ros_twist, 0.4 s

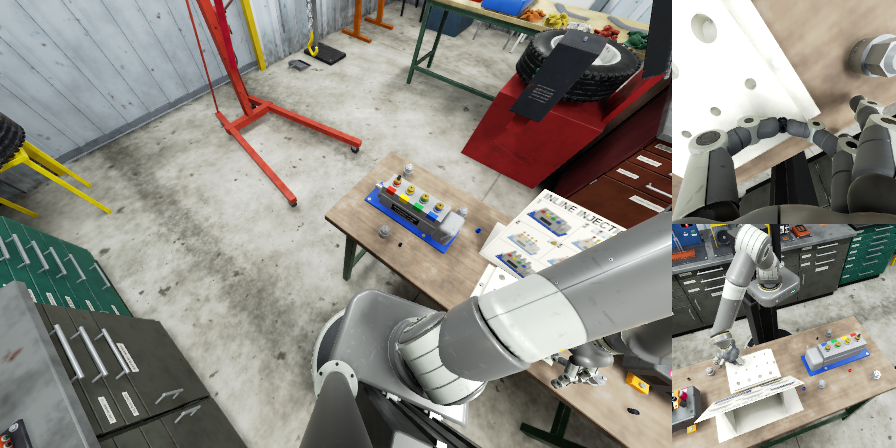R 240 -425 31, -4 -2 -100, -85 -52 5, 6, tips 0 -17 159, 30 94 176, 0 12 161, -30 94 176. Base. Camera 3 179 820, 46 17 -87, 35 -94 0

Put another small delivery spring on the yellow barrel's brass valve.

twist: {linear: {x: 0.019, y: 0.012, z: 0.000}, angular: {x: 0.00, y: 0.00, z: 0.00}}
gripper: {position: 0.000}
thumb: {thumb_x: 0.000, thumb_y: 0.000, thumb_z: 0.000}
index: {index_x: 0.000, index_y: 0.000, index_z: 0.000}
middle: {middle_x: 0.000, middle_y: 0.000, middle_z: 0.000}
ring: {ring_x: 0.000, ring_y: 0.000, ring_z: 0.000}
cmd_vel: {linear: {x: -0.001, y: 0.000}, angular: {z: -0.002}}
